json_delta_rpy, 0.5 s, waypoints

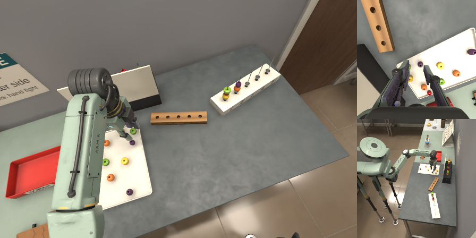R 691 244 956, 0 0 -100, -86 50 0, 34. Base. Camera 382 125 1486, 48 -8 -88, -34 -94 -10

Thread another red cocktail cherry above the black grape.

{"arm": {"position": {"x": -11.5, "y": 143.5, "z": -33.2}, "rotation": {"roll": 0.3, "pitch": 0.0, "yaw": -11.4}}, "base": {"forward": -0.1, "left": 0.1, "turn_left": 0.0}}
